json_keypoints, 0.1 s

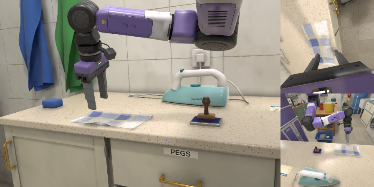R 717 -344 87, 15 -31 -94, 2 95 -31, 59. Camera 269 273 239, 43 -89 -18, -90 -42 -6
{"arm": {"points": [699.0, -306.9, 199.4, 716.7, -381.1, 98.8, 718.1, -306.4, 74.5]}}

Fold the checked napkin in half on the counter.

{"arm": {"points": [709.0, -334.4, 234.9, 719.1, -406.8, 127.4, 721.1, -308.6, 108.0]}}
